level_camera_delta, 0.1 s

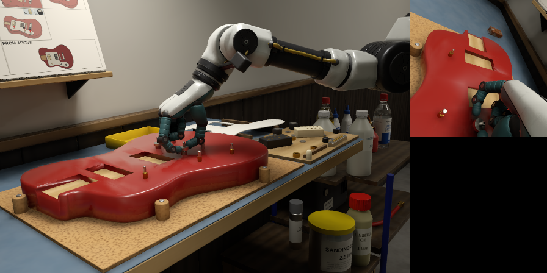R -50 203 710, 0 100 0, -95 0 -31, 5, tips 8 32 106, 29 60 108, 7 45 69, -10 41 63, -22 41 56. Base. Camera 258, -1 24 97, 100 4 0

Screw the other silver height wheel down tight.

R500500501500500500495t503507498i496493497m500500500r500500500l500500500 B500500500
